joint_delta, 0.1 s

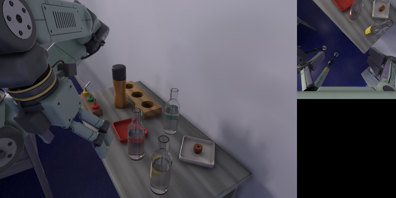R joints -15 116 39 136 -136 -115 12, 353 -171 1040, 29 6 -95, 50 -86 9, 114. Torso joints 587. Base. Camera 240 -468 1321, 62 59 -52, 70 -71 3

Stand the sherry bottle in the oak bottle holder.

R414533519495555493651460 B500500500
